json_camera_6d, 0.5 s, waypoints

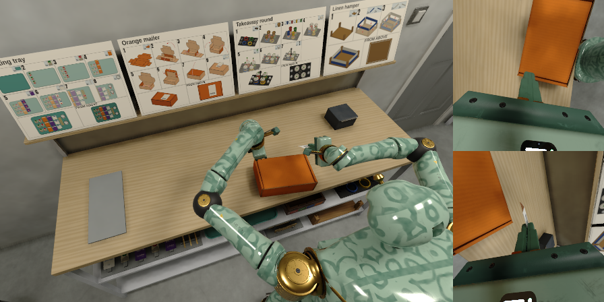R 362 -19 1046, -14 -21 97, -12 -97 -23, 0. L 151 14 1044, 31 38 87, 14 89 -44, 0. Base. Camera 1007, -1 -61 -79
{"right": {"position": [0.362, -0.019, 1.046], "rotation": [-0.983, 0.150, -0.109, -0.122, -0.966, -0.227], "gripper": 0.000}, "left": {"position": [0.151, 0.014, 1.044], "rotation": [0.941, -0.260, -0.217, 0.143, 0.886, -0.441], "gripper": 0.000}, "base": [0.000, 0.000, 0.000]}

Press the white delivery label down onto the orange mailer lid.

{"right": {"position": [0.283, 0.034, 1.008], "rotation": [-0.989, 0.122, -0.088, -0.100, -0.971, -0.216], "gripper": 0.000}, "left": {"position": [0.151, 0.014, 1.044], "rotation": [0.940, -0.261, -0.218, 0.143, 0.886, -0.441], "gripper": 0.000}, "base": [0.000, 0.000, 0.000]}
